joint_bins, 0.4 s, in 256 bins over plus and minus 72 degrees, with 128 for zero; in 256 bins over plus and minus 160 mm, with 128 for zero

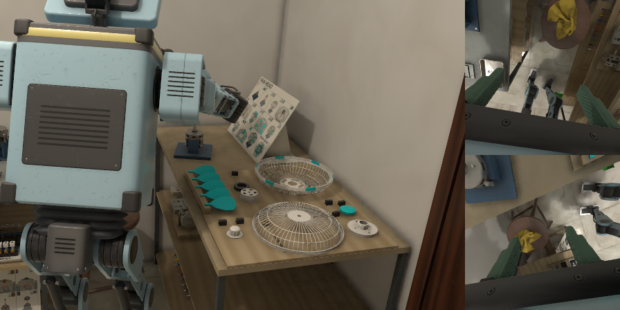R joints 88 26 -58 103 72 -114 149, 479 -122 202, -1 0 -100, -99 -15 1, 67. L joints 92 43 -55 112 82 -114 78, 460 221 243, 0 0 -100, 26 -97 0, 110. Torso joints 436. Base. Camera -1245 -388 754, 93 0 -37, 2 -100 7

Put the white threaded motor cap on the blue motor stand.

144 166 107 150 149 148 100 112 128 128 128 128 128 128 128 255 128 128 128 128
